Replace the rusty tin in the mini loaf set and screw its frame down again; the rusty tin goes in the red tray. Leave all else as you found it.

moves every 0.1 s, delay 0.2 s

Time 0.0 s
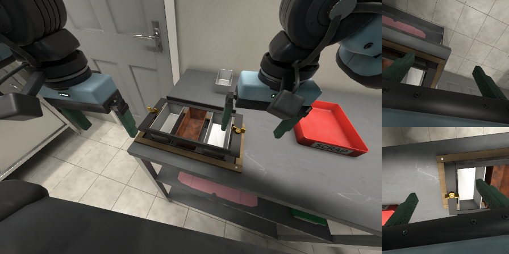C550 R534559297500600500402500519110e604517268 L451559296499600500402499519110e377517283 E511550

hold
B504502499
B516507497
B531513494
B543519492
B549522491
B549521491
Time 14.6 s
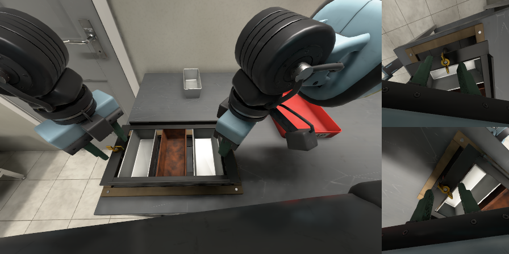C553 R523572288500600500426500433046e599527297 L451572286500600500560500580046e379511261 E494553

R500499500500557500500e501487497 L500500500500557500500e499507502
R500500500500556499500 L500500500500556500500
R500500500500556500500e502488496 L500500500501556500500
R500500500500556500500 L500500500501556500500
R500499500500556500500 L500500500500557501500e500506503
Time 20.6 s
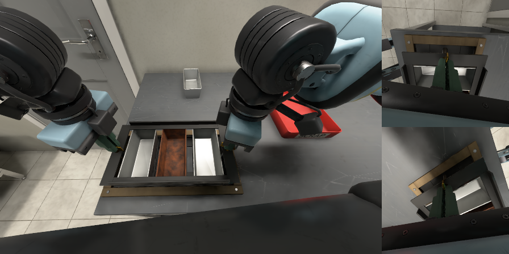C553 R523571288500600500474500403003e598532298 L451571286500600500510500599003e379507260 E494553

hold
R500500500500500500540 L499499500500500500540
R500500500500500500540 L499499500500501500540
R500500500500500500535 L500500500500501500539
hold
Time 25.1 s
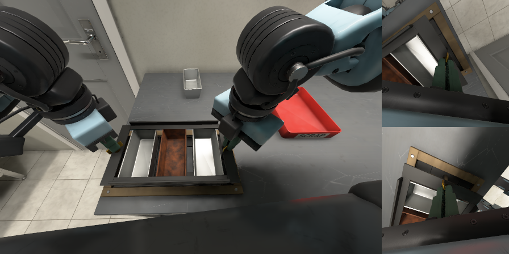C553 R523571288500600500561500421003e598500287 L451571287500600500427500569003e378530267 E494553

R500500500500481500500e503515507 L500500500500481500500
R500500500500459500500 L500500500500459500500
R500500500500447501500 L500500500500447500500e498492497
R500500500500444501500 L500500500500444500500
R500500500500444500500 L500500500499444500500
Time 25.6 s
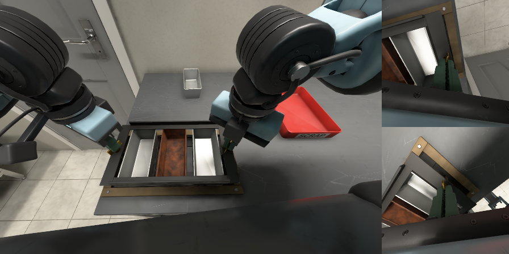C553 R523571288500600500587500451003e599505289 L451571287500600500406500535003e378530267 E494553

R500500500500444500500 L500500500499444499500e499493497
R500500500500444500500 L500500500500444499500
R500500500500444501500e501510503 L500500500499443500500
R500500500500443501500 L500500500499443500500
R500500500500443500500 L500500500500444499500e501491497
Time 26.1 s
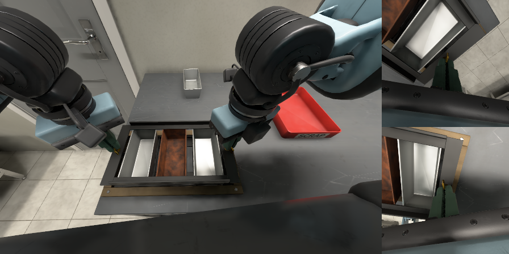C553 R523571288500600500586500550003e599513293 L451571287500600500422500437003e377526266 E494553

R500500500500443500500 L500500500500444499500
R499500500500444501500 L500500500500444499500e500490496
R499500500500445501500e500504501 L500500500500444499500
R500500500500446501500 L500500500500445499500
R499499500500445501500e499507502 L500500500500445499500
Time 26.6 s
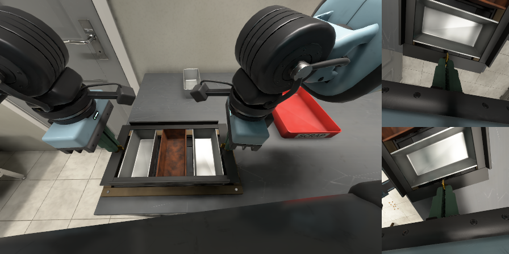C553 R523571288500600500490500599003e599519295 L451571286499600500525500403003e378520264 E494553

R500499500500444501500 L500500500500444499500
R500499500500444501500e501510502 L500500500500445499500
R500499500500443501500 L500500500500444499500e501491496
R500499500499443500500 L500500500500443500500
R500499500499444500500e499510503 L500500500500444500500
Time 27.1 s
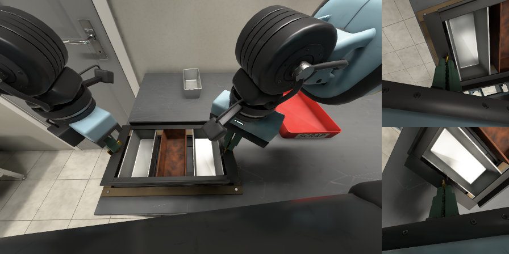C553 R523571288500600501414500551003e599523296 L451571286500600500592500462003e378517263 E494553

R500499499500444500500 L500500500500444500500
R500499499500444501500e499509502 L500500500500444500500e501489496
R500499500500444500500 L499500500500444500500
R500499500500444500500e498508502 L499500500500444500500
R500499500500444500500 L499500500499444500500
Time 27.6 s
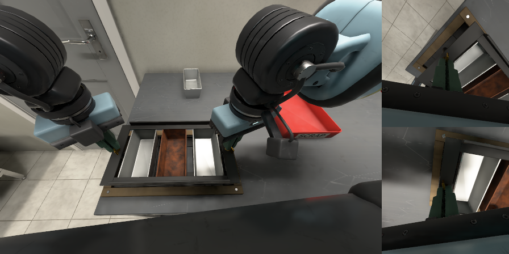C553 R523571288500600500412500452003e598528297 L451571286500600500579500561003e378512261 E494553

R500499500500444500500 L499500500499444500500e503488496
R500499500500460500500 L499500500500460500500
R500499500500482500500 L499500500500482500500
hold
hold
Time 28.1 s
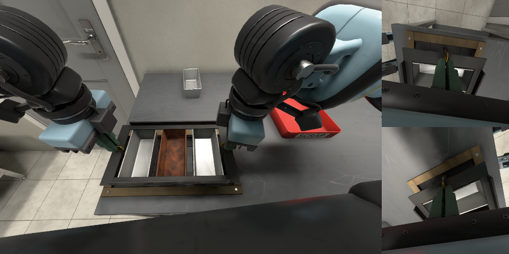C553 R523571288500600500481500402003e597534299 L451571286500600500504500600003e380506259 E494553

R500499500500500500540 L499500500500500500540
R500499500500500500540 L499500500500500500540
R500500500500500500533 L500500500500500500533
hold
hold
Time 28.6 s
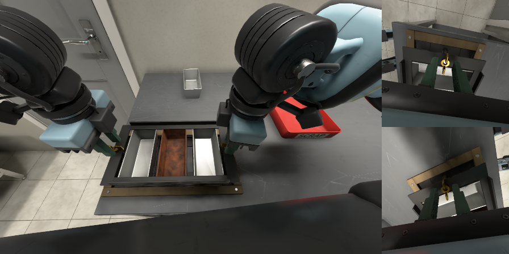C553 R523571288500600500482500402034e597534298 L451571286500600500503500600034e380506259 E494553

hold
R500500500500507500500 L500500500500508500500
R500500500500528500500e503492498 L500500500500528500500
R500500500500547500500 L500500500500547500500
R500500500500554500500 L500500500500554500500
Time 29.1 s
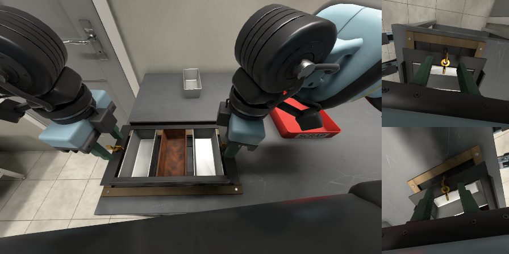C553 R523571288500600500472500404046e597534298 L451571286500600500513500599046e380507260 E494553

R500501500499556500500e503491498 L500500500500556500500
R500500500500556500500 L500499501501556500500
R500499500500556500500 L500500500500556500500e498510502
R500499500500556500500e501489497 L500500500500556500500
R500500500499557500500 L500500500500556500500
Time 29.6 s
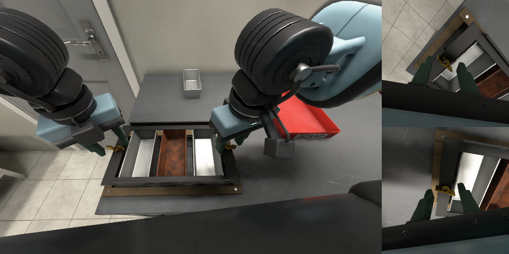C553 R523572289500600500404500472046e598529297 L451572287500600500591500542046e378513262 E494553

R500500500500556500500e501488497 L500500500501556500500e499507502
R500500500500556499500 L500501500501556500500
R500499500500556500500e501487496 L500500500501557500500
R500500500500556500500 L500500500500556501500
R500500500499556500500 L500500500500556501500e500507503
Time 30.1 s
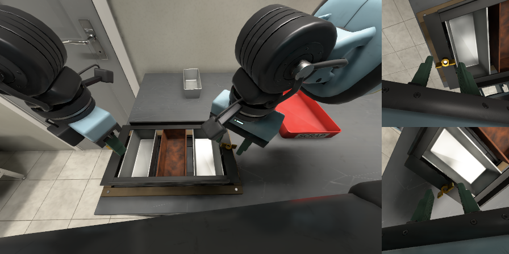C553 R523571288500600500435500576046e599521295 L451571287500600500575500434046e377518263 E494553

R500500500499556500500 L500500500500556500500
R500500500500557500500e501489496 L500500500500556500500
R500500500500556499500 L500500500500556500500
R500500500500556500500e500487495 L501500500500556500500e500507503
R500500500500556500500 L500500500500556500500
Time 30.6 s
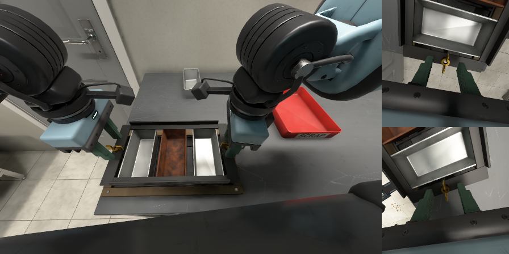C553 R523571288500600500534500594046e600516293 L451571287500600500481500402046e377523265 E494553

R500500500500556500500 L500500500501557500500e499506501
R500500500500556499500 L500500500501556500500
R500500500500556499500e498486495 L500500500500556500500
R500500500500556500500 L500501500500556501500
R500500500500556500500e499486494 L500500500501556501500e501506502
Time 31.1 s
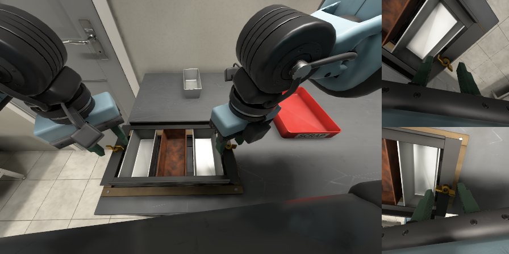C553 R523571288500600500598500518046e599509291 L451571287500600500406500467046e377527266 E494553

R500500500500556500500 L501500500501556500500
R500499500500556500500 L500500499500556500500
R500500500499549500500e498488494 L500500499500549500500e501505502
R500500500499529500500 L500500500500529500500
hold
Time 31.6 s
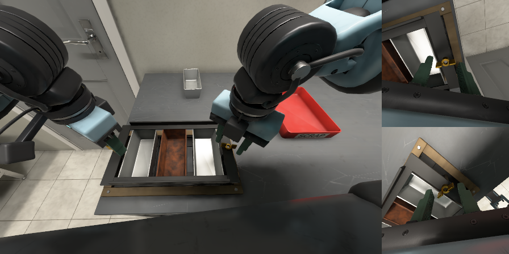C553 R523571288500600500573500432046e599504289 L451571286500600500417500556046e378530267 E494553

hold
R500500500500500500460 L500500500500500500460
R500500500500500500460 L500500500500500500460
R500500500500499500462 L500500500500500500461
hold
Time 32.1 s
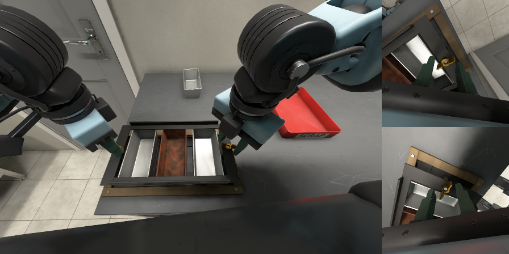C553 R523571288500600500561500421024e599502287 L451571287500600500427500569025e378531267 E494553

hold
hold
L500500500500499500500
R500500500500485500500e501513506 L500500500500485500500
R500500500501463500500 L500500500500464500500
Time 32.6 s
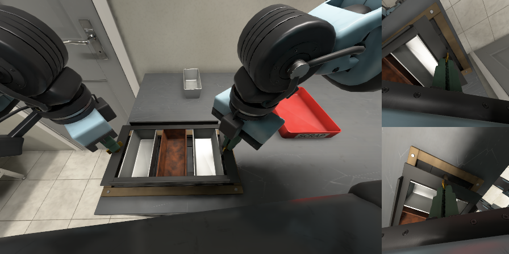C553 R523571288500600500562500422003e599502287 L451571287500600500427500568003e378531267 E494553

R500500500501450500500 L500500500499452500500e500492498
R500500500500447500500 L500500500499450500500
R500500500500447500500 L500500500499449500500
R500500500500447501500 L500500500499449500500e500492498
R500500500500447501500 L500500500499448500500
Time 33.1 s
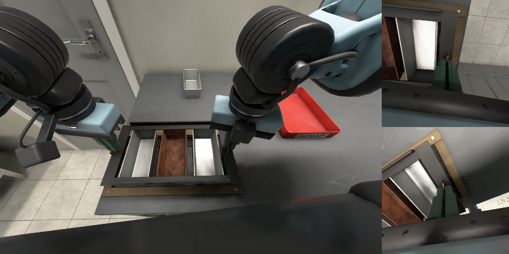C553 R523571288500600500600500494003e599511292 L451571287500600500400500494003e378528267 E494553

R500500500501447501500 L500500500499448499500
R499500500500447500500e500510504 L500500500499448499500e498493497
R499500500500447500500 L500500500499449499500
R499500500500447501500 L500500500500449500500
R499500500500447501500e501509502 L500500500500449499500e500493498
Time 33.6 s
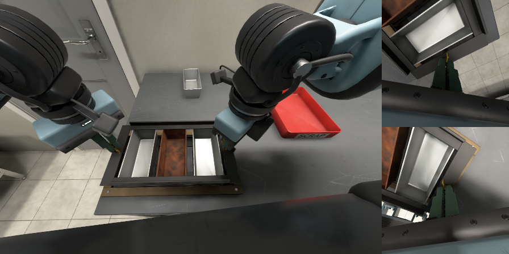C553 R523571288501600500567500574003e599516293 L451571286500600500440500420003e377524265 E494553

R499500500500447501500e502501500 L500500500500449499500
R499500500500446501500 L500500500500449499500
R499500500500446501500 L500500500500449499500
R499500500500447501500e501510502 L500500500500449499500e500491497
R499500500500446501500 L500500500500448499500
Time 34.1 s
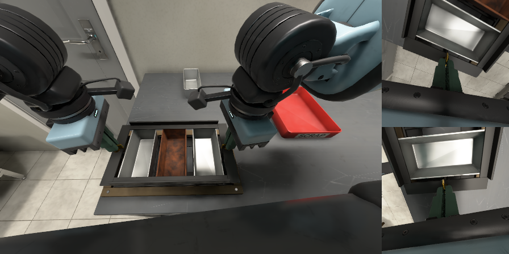C553 R523571288501600500475500597003e599519295 L451571286499600500530500405003e378520264 E494553

R499500499499446501500 L500500500500448499500
R499500499499447501500e500510502 L500500500500448499500e500491496
R499500499499447501500 L500500500500449500500
R499500499499447501500 L500500501500449500500
R499500499499448501500e499509502 L500500501500450500500e501493498
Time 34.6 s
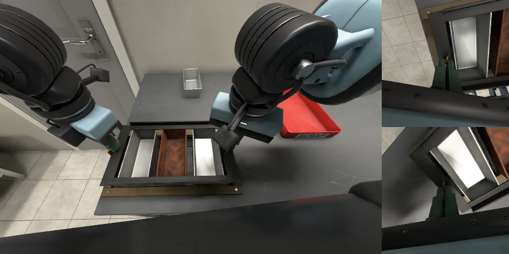C553 R523571288500600501403500522003e598526297 L451571286500600500598500479003e378515262 E494553

R499500499499462501500 L500500501500464500500
R500500499499483500500 L500500500500483500500
hold
hold
R500500500499500500540 L500500500500501500540
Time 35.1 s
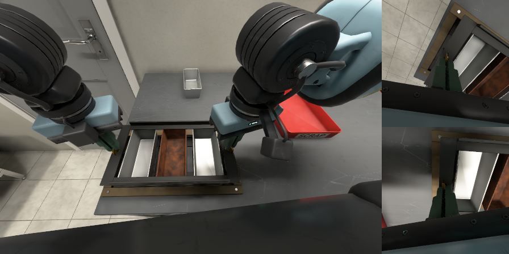C553 R523571288500600501405500470003e598528297 L451571286500600500595500530003e378513262 E494553

R500500500499500500540 L500500500500501500540
R500500500500500500535 L500500500500500500540
R500500500500500500500
hold
hold
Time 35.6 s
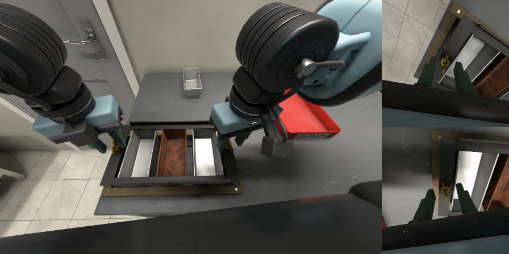C553 R523571288500600500405500469046e598528297 L451571286500600500595500530042e378513262 E494553

R500500500500501500500 L500500500500501500500
R500500500500517500500 L500500500500517500500
R500500500500539500500 L500500500500539500500e498505501
R500500500500552500500 L500500500500552500500
R500500500499556500500e502487496 L500500500500556500500
R500500500499557500500 L500500500500557500500e498508502
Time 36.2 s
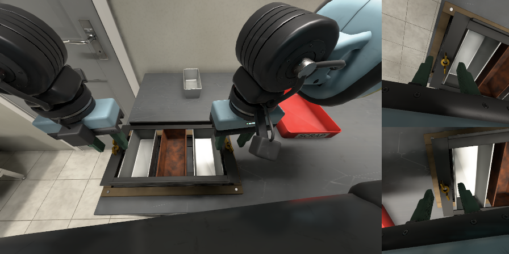C553 R523571288500600500400500506046e599527297 L451571286500600500600500493045e378515263 E494553

R500500500500556499500 L499500500501556500500
R500500499500556499500 L500500500501556500500
R500500500500556500500 L500500500500556500500e501507503
R500500500500556500500 L500500500500556500500
R501500500500556500500e500489496 L501500500500556500500
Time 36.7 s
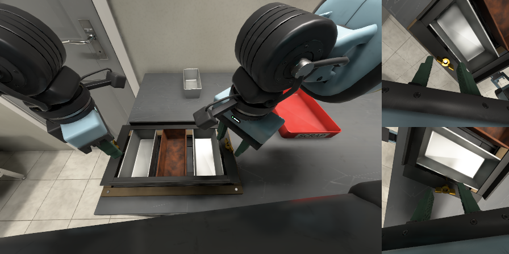C553 R523571288500600500455500589046e599520295 L451571286500600500544500410045e378520264 E494553

R500500500500556500500 L500501500500556500500
R500500500500557500500e501487495 L500500501501557500500e501508503
R500500500500556500500 L500500500501556500500
R500500500500556500500 L500500499500556501500e501506503
R500500500499539500500 L500500500500540501500
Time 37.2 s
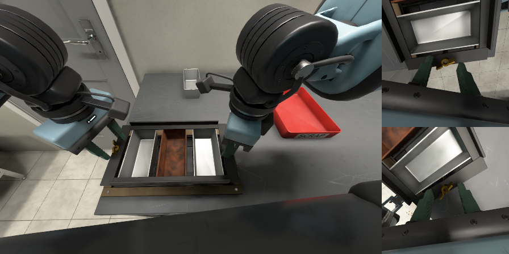C553 R523571288500600500555500583046e600514293 L451571287500600500444500417045e377525265 E494553

R500500500500517500500 L500500500500517500500
R500500501500504500500 L500500500
hold
R500500500500500500460 L500500500500500500460
R500500500500500500460 L500500500500500500460
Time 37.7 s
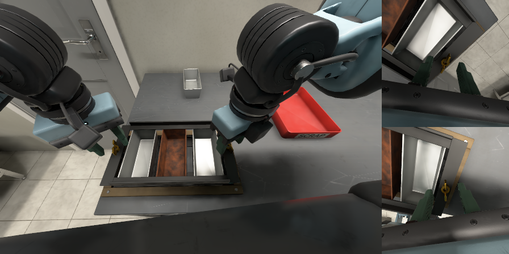C553 R523571288500600500587500550046e600513292 L451571286500600500413500451045e377526266 E494553

R500500500500499500460 L500500500500500500463
hold
hold
hold
R500500500500500500466
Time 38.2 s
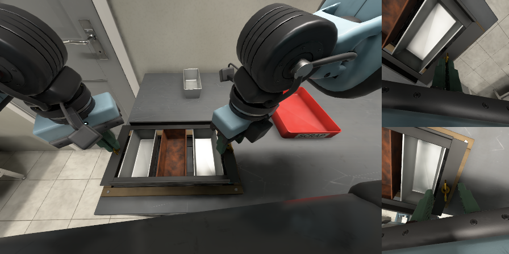C553 R523571288500600500586500550046e600513292 L451571286500600500413500451003e377526266 E494553

hold
hold
hold
L500500500500499500500
R500500500500484500500 L500500500500483500500
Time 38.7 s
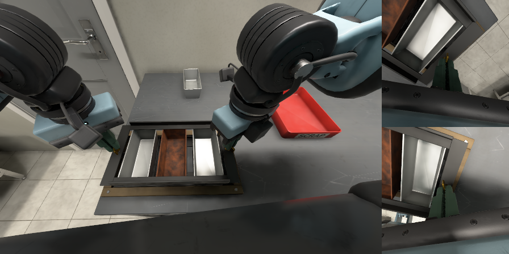C553 R523571288500600500586500550003e600513292 L451571286500600500413500450003e378526266 E494553

R500500500500461500500e499506502 L500500500500461500500e500493499
R500500500500447500500 L500500500500448500500
R500499500500445500500 L500500500500445500500e500490497
R500499500500444501500 L500500500500444500500
R500499500500443501500e500510503 L500500500500443499500
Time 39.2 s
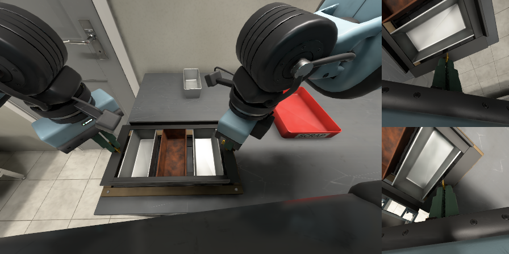C553 R523571288500600500545500589003e599516294 L451571286500600500454500411003e378523265 E494553

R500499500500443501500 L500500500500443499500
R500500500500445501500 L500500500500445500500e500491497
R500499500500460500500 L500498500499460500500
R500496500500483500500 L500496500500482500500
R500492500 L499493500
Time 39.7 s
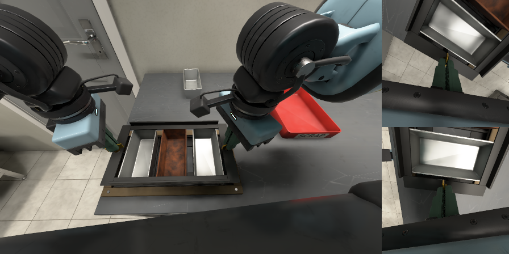C553 R523571288500600500454500589003e599522295 L451571286500600500545500411003e378519264 E494553

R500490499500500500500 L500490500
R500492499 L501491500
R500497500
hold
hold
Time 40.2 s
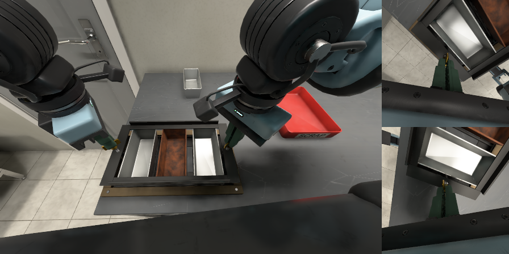C553 R523567288500600500441500581004e599521295 L451567286500600500558501419004e378517263 E494553

R509494503e510496494 L502494511
R520489508e520496488 L505489524
R533492513e532503482 L509492537
R542498516e537511478 L511498547
R546501518e539513474 L511500552
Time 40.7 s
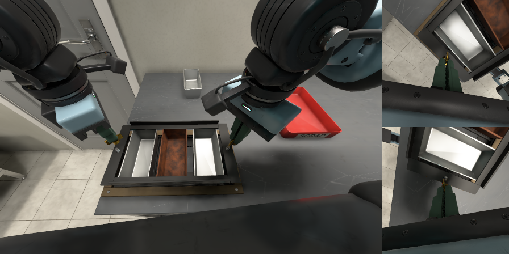C553 R527564290500600500441500581003e603520293 L452564291500600500558500419003e380516265 E494553

R545504518e536513473 L511503551
R537516514e528516477 L509514545
R527531510e522519482 L507527536
R514541506 L504541521
R504544502 L502547508
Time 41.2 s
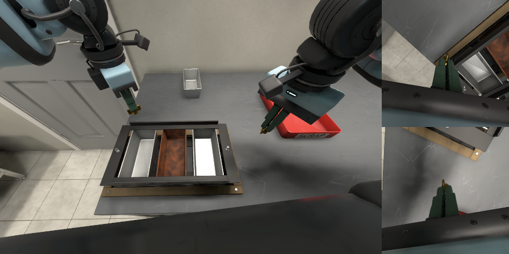C553 R550569299499600499441500581003e624529278 L458568318500600499558500419003e394519278 E494553

R500538499 L500542500
R500527499 L499531499
R500514500 L500516499
R500505500
hold
